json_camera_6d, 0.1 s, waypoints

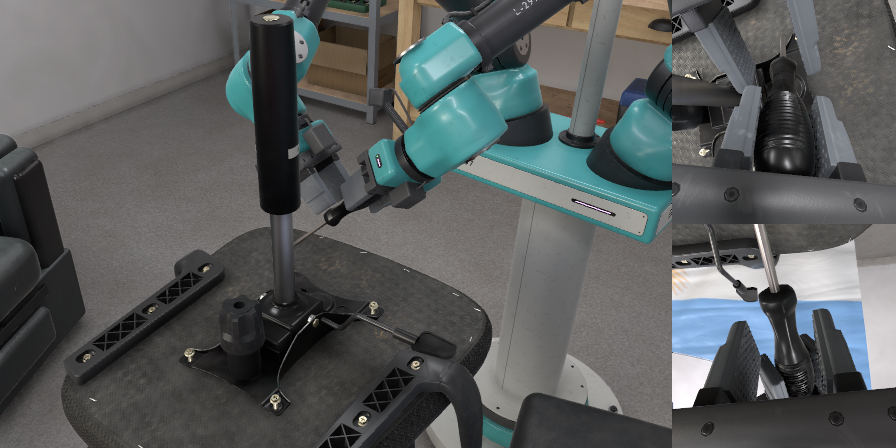R -5 -40 969, 54 84 1, 56 -37 74, 42. L 37 -38 937, -61 42 67, 76 7 64, 34. Camera 1450, 0 -85 -53
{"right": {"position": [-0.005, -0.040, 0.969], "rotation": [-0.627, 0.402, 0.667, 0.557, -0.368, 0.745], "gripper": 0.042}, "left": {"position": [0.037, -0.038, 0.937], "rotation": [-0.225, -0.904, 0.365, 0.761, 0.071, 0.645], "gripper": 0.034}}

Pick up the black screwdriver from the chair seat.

{"right": {"position": [-0.050, -0.079, 0.986], "rotation": [-0.683, 0.236, 0.692, 0.634, -0.278, 0.721], "gripper": 0.046}, "left": {"position": [0.045, -0.037, 0.930], "rotation": [-0.456, -0.814, 0.360, 0.718, -0.097, 0.689], "gripper": 0.000}}
